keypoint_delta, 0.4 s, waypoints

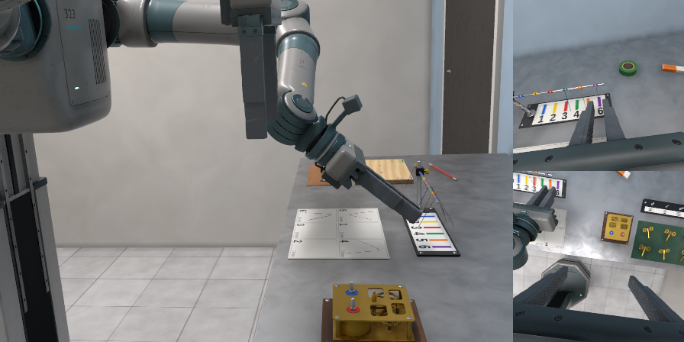R 3 109 717, 0 100 0, -13 0 -99, 128. L 245 306 894, 76 64 -10, -13 0 -99, 18. Camera 376, -1 24 97, 100 6 0

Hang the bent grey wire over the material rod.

R500500500500500500500500500 L464462505498501485502501516
